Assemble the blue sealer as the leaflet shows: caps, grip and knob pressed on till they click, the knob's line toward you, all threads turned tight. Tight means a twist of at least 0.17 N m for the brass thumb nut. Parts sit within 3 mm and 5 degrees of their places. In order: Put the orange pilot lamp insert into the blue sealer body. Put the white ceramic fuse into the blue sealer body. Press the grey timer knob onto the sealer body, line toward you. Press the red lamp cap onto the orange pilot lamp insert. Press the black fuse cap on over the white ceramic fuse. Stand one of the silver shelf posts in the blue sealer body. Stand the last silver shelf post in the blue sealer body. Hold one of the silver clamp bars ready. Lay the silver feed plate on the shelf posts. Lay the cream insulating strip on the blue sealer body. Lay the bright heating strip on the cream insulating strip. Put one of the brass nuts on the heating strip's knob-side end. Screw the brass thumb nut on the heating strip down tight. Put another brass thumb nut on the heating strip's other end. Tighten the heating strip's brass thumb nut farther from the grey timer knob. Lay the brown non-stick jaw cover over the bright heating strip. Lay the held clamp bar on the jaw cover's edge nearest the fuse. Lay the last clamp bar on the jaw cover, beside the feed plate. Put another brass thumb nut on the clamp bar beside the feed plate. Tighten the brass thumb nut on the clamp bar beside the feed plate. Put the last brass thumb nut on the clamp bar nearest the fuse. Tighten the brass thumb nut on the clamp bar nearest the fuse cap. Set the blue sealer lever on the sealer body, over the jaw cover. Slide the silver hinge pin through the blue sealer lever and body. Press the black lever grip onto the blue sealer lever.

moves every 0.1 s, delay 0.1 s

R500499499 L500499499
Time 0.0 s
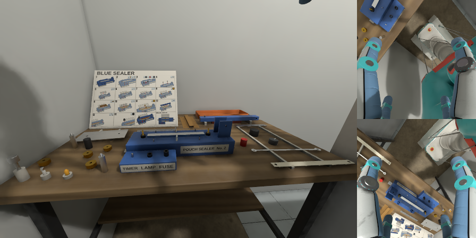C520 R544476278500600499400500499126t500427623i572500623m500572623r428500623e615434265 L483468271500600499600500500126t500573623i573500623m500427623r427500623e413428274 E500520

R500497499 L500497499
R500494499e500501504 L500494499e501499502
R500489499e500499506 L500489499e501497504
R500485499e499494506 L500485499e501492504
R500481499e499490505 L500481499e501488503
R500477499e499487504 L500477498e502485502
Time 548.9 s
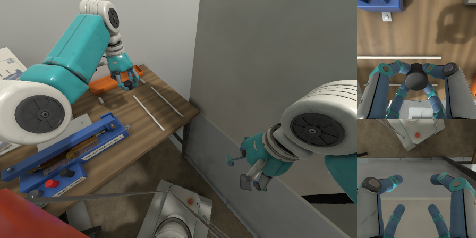C555 R545580265500600500509500600061t500463623i538500623m500537623r463500623e581539203 L447576344500600500400500507027t500521622i521500622m500480623r480500623e437534273 E520555

L471484509500495499500e458491514
L473483505500496499500e454489511
L476484499500497500500e451487506
L481487491e448486501
L485492482e446485494
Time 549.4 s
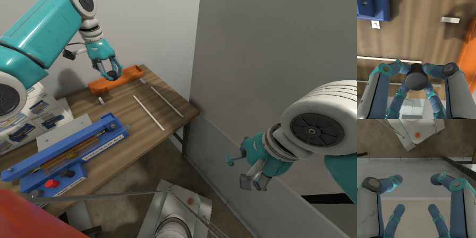C555 R545580265500600500509500600061t500463623i538500623m500537623r463500623e581539203 L432567348500600500400500499027t500521622i521500622m500480623r480500623e409527279 E520555

L488497473501501499500t500481490i475501486m500527485r526501484e446482488
L490501465t500479488i472501483m500529482r529501481e447480483
L490505457t500477486i469501480m500532479r532501478e450478480
L490508452r532501479e453476478
L490508450500499500500t500477487e458474477
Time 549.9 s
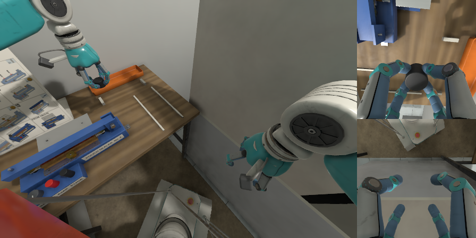C555 R545580265500600500509500600061t500463623i538500623m500537623r463500623e581539203 L427568330500600501400500500027t500520622i521500622m500480623r480500622e381516270 E520555

L489507451500498500500e464474478
L489505454500497499500t500480489i472501483m500529482r529501482e469474480
L490504460499497499500t500484492i478501488m500524487r523501487e475477483
L491502467499497500500i478501488r523501487e482481486
L493501476500498500500i478501488r523501487e488485490
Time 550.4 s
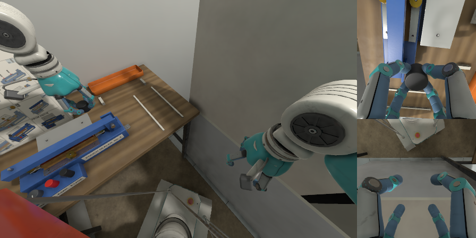C555 R545580265500600500509500600061t500463623i538500623m500537623r463500623e581539203 L422572307500600500400500496027t500521622i521500622m500480623r480500622e368505261 E520555

L496500485i478501488r523501487e492490494
L498499493
hold
hold
L498499498
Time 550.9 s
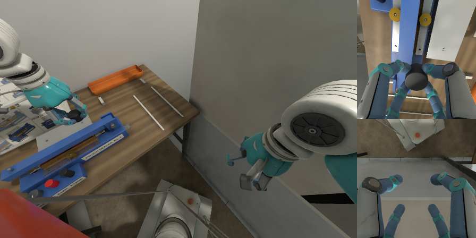C555 R545580265500600500509500600061t500463623i538500623m500537623r463500623e581539203 L420572300500600500400500494027t500521622i521500622m500480623r480500622e364500258 E520555

L490499490500498500500
L480499480500496500500
L470499469500494500500
L462500460500493500500
L457501455500493500500
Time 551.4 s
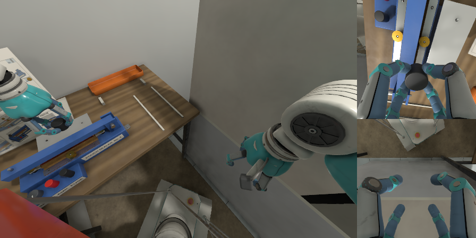C555 R545580265500600500509500600061t500463623i538500623m500537623r463500623e581539203 L408573288500600500401500486027t500521622i521500622m500480623r480500622e356489247 E520555

L456502453500492500500e485458461
L458503455500492501500e490464461
L462505458500493501500
L470506467
L479506477500498500500
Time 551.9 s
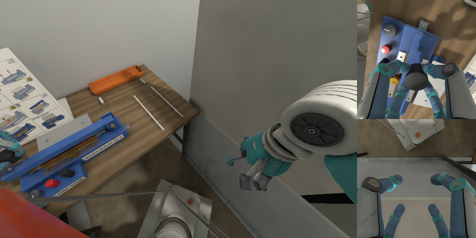C555 R545580265500600500509500600061t500463623i538500623m500537623r463500623e581539204 L389575267500600500403500475027t500521622i521500622m500480623r480500622e351473231 E520555

L489503488
L496501496500499501500
hold
L500499500
hold
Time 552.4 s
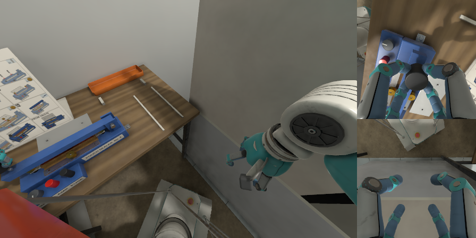C555 R545580265500600500509500600061t500463623i538500623m500537623r463500623e581539203 L385577263499600500404499473027t500521622i521500622m500480623r480500622e351470227 E520555

L501500500
L501502500
L501503500
L500503500
L500503500500500499500i478501488m500523488r523501487
L500503500
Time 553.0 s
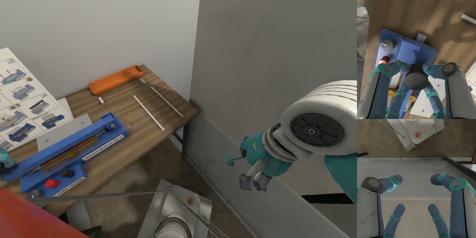C555 R545580265500600500509500600061t500463623i538500623m500537623r463500623e581539203 L385578263499600500404499473027t500521622i521500622m500480623r480500622e352472227 E520555

L500503500
L500504500
L501504499
L501504500
L500503500
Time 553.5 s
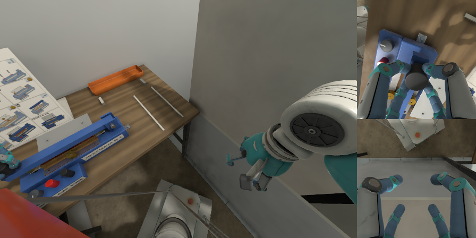C555 R545580265500600500509500600061t500463623i538500623m500537623r463500623e581539203 L385581263500600500404500473028t500521622i521500622m500480623r480500622e352474226 E520555

L500503500
L500504500
L500504499
L500506499t500481490i475501485m499526485r526501484
L500507500t500479488i472501483m499529482r529501481
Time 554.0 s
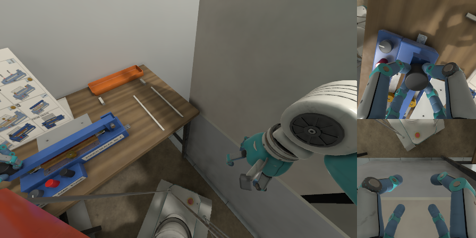C555 R545580265500600500509500600061t500463623i538500623m500537623r463500623e581539204 L385583263500600500404500473027t500521622i521500622m500480623r480500622e352476226 E520555

L500499500t500477487i469500481m500533478r532500479
Lm500532479
hold
hold
hold
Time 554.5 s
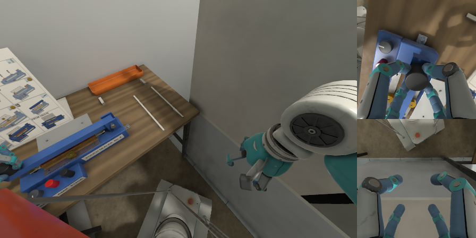C555 R545580265500600500509500600061t500463623i538500623m500537623r463500623e581539203 L385582263500600500404500473027t500521622i521500622m500480622r480500622e352476226 E520555

hold
Lt500482491i476500487m500526485r525500486
L500498500t500494497i491500496m500510496r509500496
Lt500501500i501500500m500499500r499500500
Lt500502500i502500500m500498500r498500500
